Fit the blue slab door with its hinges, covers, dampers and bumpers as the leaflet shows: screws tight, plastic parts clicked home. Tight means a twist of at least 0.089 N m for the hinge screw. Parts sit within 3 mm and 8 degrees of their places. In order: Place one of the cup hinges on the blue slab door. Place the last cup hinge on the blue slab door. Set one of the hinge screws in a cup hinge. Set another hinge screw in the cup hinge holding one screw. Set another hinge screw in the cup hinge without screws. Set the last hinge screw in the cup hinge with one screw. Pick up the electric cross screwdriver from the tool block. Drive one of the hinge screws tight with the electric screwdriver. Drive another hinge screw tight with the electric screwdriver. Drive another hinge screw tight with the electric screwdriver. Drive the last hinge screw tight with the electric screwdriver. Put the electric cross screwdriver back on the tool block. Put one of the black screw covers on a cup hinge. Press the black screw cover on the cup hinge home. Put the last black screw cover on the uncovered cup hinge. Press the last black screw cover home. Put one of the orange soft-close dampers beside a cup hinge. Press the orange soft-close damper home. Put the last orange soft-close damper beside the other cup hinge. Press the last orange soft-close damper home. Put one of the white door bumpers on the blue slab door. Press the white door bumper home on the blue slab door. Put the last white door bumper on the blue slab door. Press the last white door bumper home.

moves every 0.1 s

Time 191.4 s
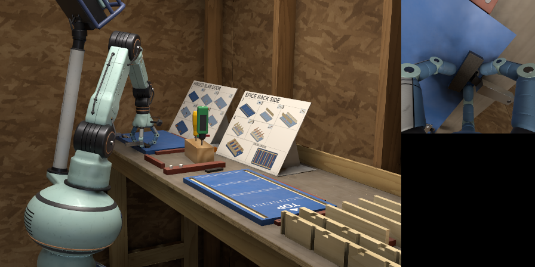C511 R435632844500600500411500454040t500472633i524514633m476514633e427520772

hold
Rt500505500i496497500m505497499
Rt500510500m504497500
Rt500505500i496497500m504497500
Rt500498500i495498500m504497500
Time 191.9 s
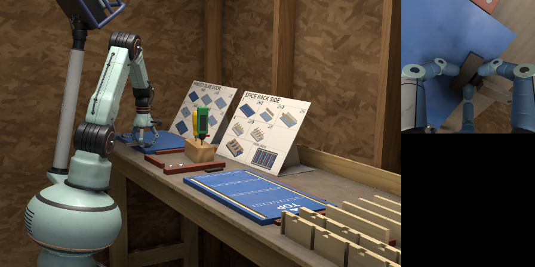C511 R435632844500600500411500454031t500477633i520512633m480512633e427520772

Ri500500499m504497500
Rt500499499i499499499m500500499
R500501500t500503499i497498498m502499498
Rt500506498i493496497m505497497
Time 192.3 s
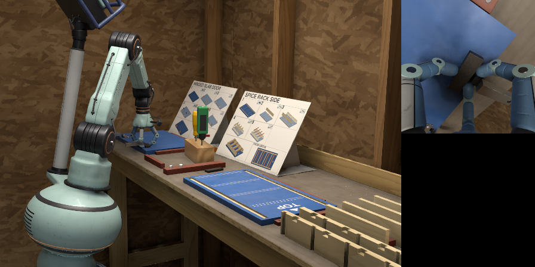C511 R435633844500600500411500454029t500475632i518511632m482511632e427520772

Rt500506498i493496497m506496497
hold
R500499500t500506498
R500497500i497496498m503496498
R500496500
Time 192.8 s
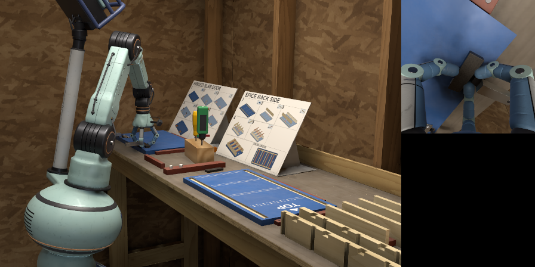C511 R435632844500600500411500454025t500476633i515511632m485511631e427520772

hold
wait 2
Rt500503498i499498499m501498499
Rt500499500i500499500m500499500
Rt500498500i502501500m498501500
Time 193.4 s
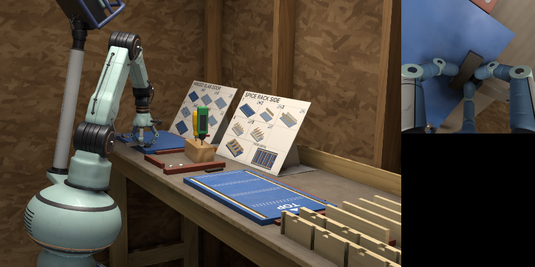C511 R435632844500600500411500454025t500475634i515510632m485510631e427520772

Rt500496500i504502500m496502500
Rt500496500i505503500m495503500
Rt500498499i505503500m495502500
Rt500501500i504501501m496501501
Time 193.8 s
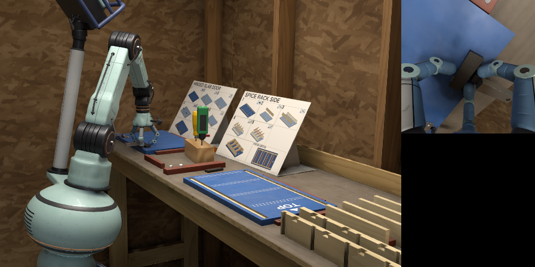C511 R435632844500600500411500454035t500471633i520513632m480513631e427520772

Rt500502499i503500501m497501501
Ri502500501m498500501
Ri502500500
R500495500
R500485500i501500500m499500500
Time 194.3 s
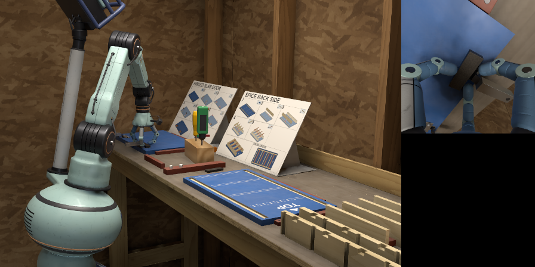C511 R435631844500600500411500454037t500473633i523513632m478513632e427519771

R502475493t500493503i510506507m489506507
R505465481501500500500t500489510i514508513m486508513
R509463469502500499500t500485513i514508513m486508513
R513468461503501499500
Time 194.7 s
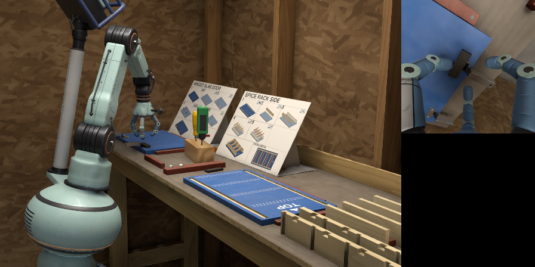C511 R437617836501600502411502454064t500462642i536521644m465520644e425513759

R518475457503503498500
R521482455503505496500
R523488455502507495500
R525493456501508495500t500499500
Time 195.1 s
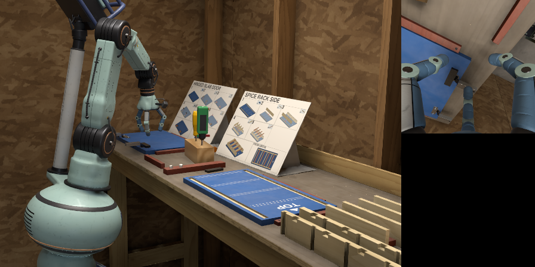C511 R446608817506600507409508460072t500457646i539522647m462522647e421508737

R527497456501508494500
R529500456500508493500
R530502456499508493500
R531503458497508494500
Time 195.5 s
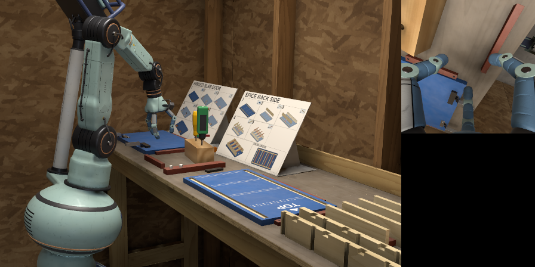C511 R459608798515598508406517472073t500456647i539522647m462522647e413506724

R532504460496509495500
R534504460494509496500
R535504462493508498500
R537504463492508499500
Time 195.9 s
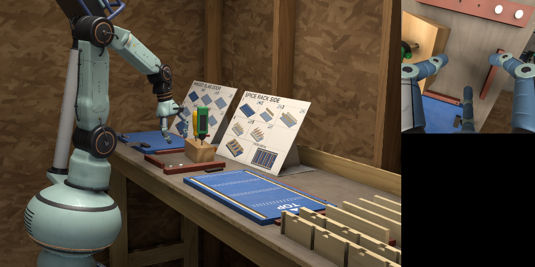C511 R473609780520598499404520482073t500456647i539522647m462522647e409506724

R540504465492508500500
R542503467492508501500
R545503470492508502500
R546503473493508502500
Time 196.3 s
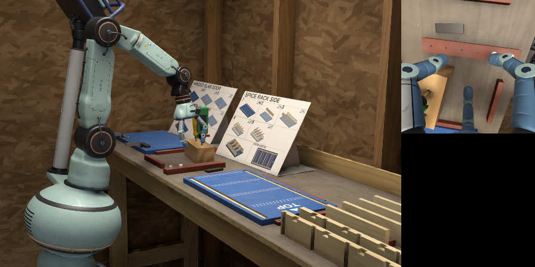C511 R491611765517598486402516492073t500456647i539522647m462522647e416507734

R546506476494508502500
R546511477494507502500
R543521479495507500500
R537532480496507499500
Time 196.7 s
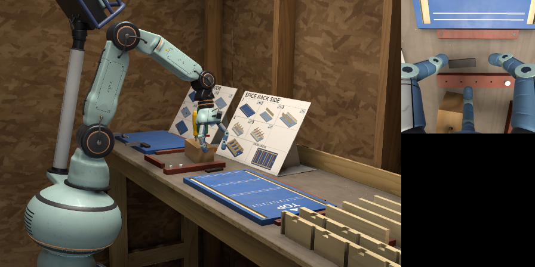C511 R510616755512597477401513502073t500456647i539522647m462522647e432511741

R526529485497506498500
R512515493
hold
hold
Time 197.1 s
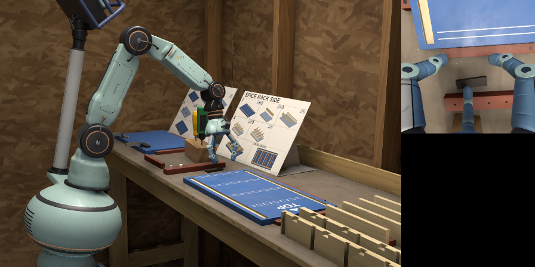C511 R517623751512596474401514507073t500456647i539522647m462522647e440514744

hold
R499509501
R498517502
R499516501
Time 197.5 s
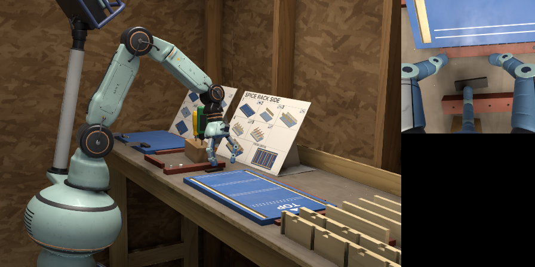C511 R516627751512596474401515507073t500456647i539522647m462522647e442515744

R501510501
R507504504
R514503507
R520503510
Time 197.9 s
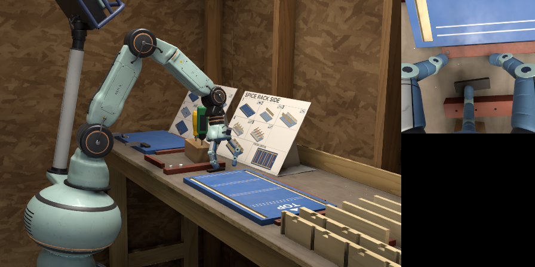C511 R519629753512596474401514507070t500456647i539522647m466522646e445517746

R523502512m495500501
R524502513m494500501
R524502513m493500501
R524502513m492500501
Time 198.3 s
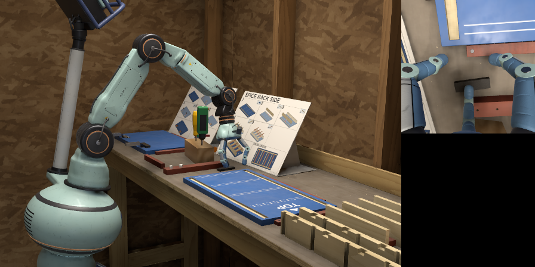C511 R529629758512596474401514507070t500456647i539522647m466522646e453522749

R523500513t500504495i495497493m500497494
R514495509500500500500t500509492i489494486m507494487
R503490505502500501500t500511487i490494487m510495488
R497493505506499502500t500509494i499499500m502500500
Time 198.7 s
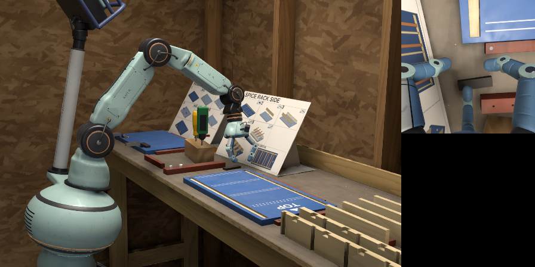C511 R535627762511596475401513507051t500465638i528516635m471516635e456524750

R495501506509499504500t500502499i498499501m503499501
R494506507511499505500t500498500i498499497m502499497
R494507508511499505500t500498498i498499495m502499495
R494506508511499505500t500502496i499499497m501500497
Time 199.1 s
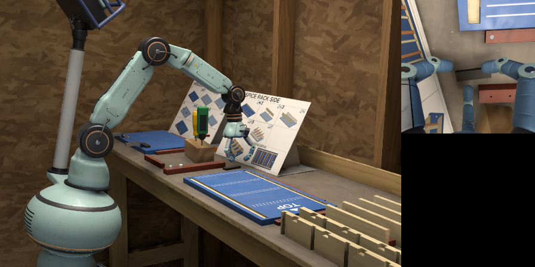C511 R532629766505599490400506507047t500467636i527515634m474515634e456524748

R495506507510499505500t500503497i498499498m502499498
R497503504507499503500i500500499m500500499
Rt500500501i497498499m503498499
Rt500501500i501500500m499500500
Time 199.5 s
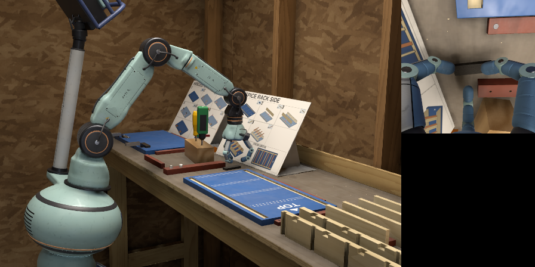C511 R530630768500600500400500506044t500469633i526515632m475515632e457524747

Rt500500501i498499499m502499499
R500502500t500500499i501501500m498501500
R499510498m499501501
R499518497
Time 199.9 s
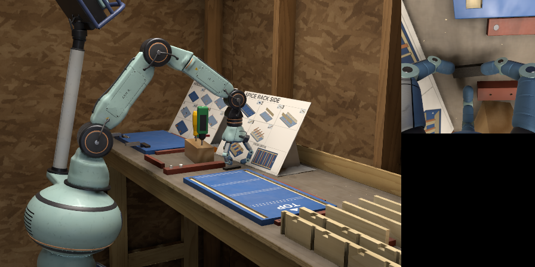C511 R530633767500600500400500506044t500469633i526515632m474515632e458524747

R500518498
R500515499
R500509500
hold
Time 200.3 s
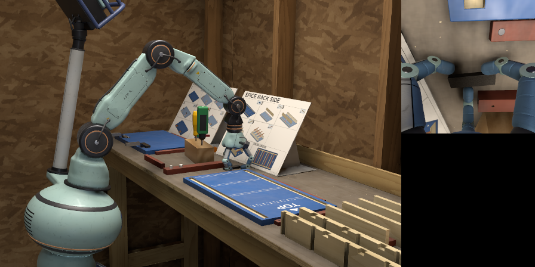C511 R530638767500600500400500506045t500469632i526515632m474515632e460526748

Ri498499500m502499500
Rt500502499i495497498m505497498
Rt500504499i494497498m506496498
Rt500504499i495497498m505497498
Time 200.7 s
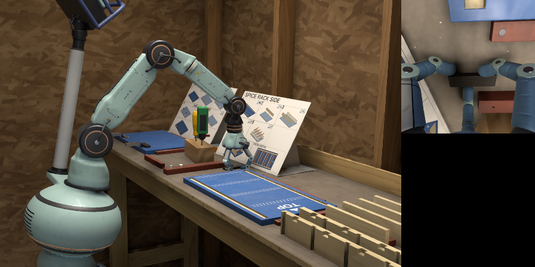C511 R530638767500600500400500506036t500472631i522512630m479512630e460526748

Rt500504499i496498499m505497499
Rt500503500i497498500
R500500500t500503500
R500495500t500503500i497498500m503498499
R500489500i496498499m504498499
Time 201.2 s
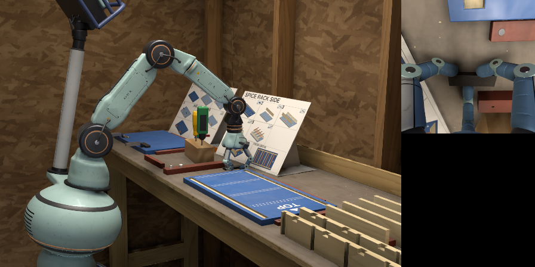C511 R530638767500600500400500506031t500475631i520510631m480511631e460526748

R500486499t500503499
R498484499i496499499m505497499
R488474498
R477463495
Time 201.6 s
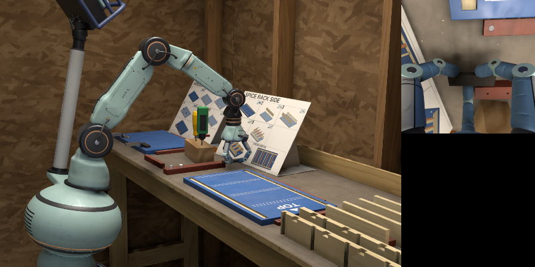C511 R528629767500600500400500506029t500476631i519509631m480511632e455522746

R468462494500503501500
R463468494500507501500
R458478496499511501500
R453487498499514501500
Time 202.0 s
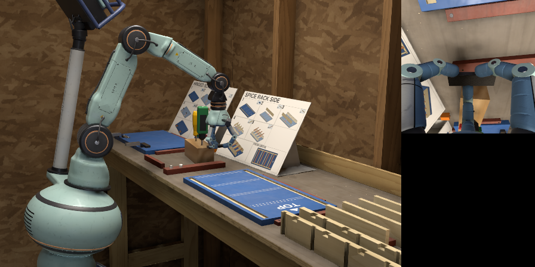C511 R512615764500600500401500516029t500476631i519509631m480511632e437513742

R451496502500515501500
R451503508501516501500
R454504518500516501500
R459503527500516501500
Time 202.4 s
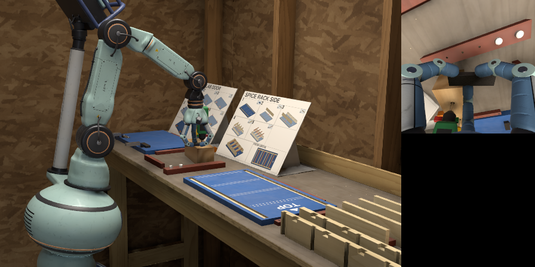C511 R491615768500600500408500539029t500476631i519509631m480511632e422508737

R466500535500516501500
R471498541501516501500
R475497544501516501500
R477497545501516501500
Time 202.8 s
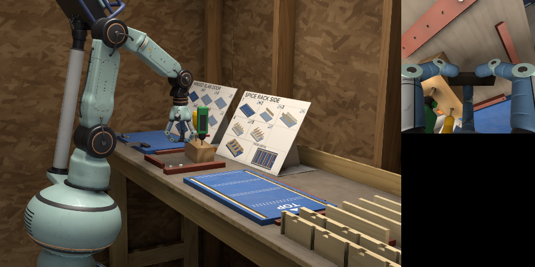C511 R477614784500600500420501560029t500476631i519509631m480511632e420507736

R478499546501515501500
R478500547501516501500
R479501547501516500500
R480503545501515500500
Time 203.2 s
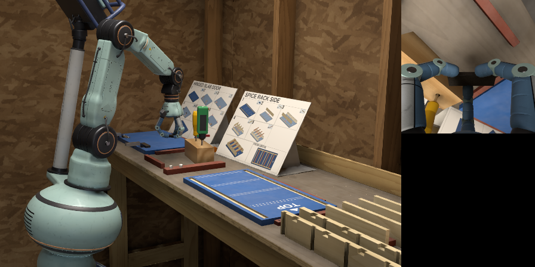C511 R467614804500600500437501577029t500476631i519509631m480511632e424509741

R488503528501509501500
R496501510
hold
hold
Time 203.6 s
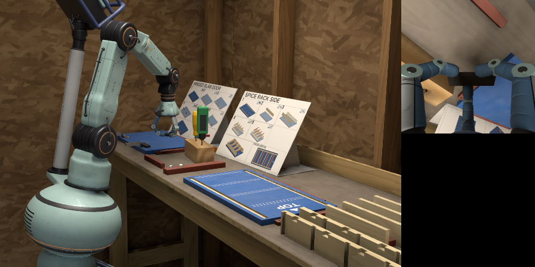C511 R464615811500600500443500582029t500476631i519509631m480511632e426510745

hold
B500503500
B501508500
B503514500
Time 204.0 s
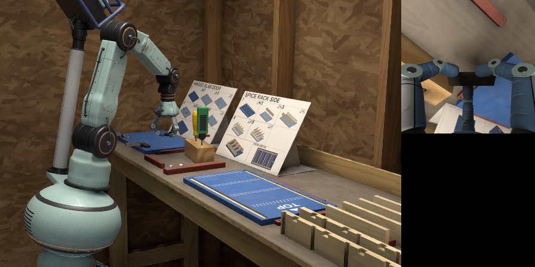C511 R464614812500600500443499582029t500476631i519509631m480511632e425510746

B504519500
B504523500
B505527500
B505531500
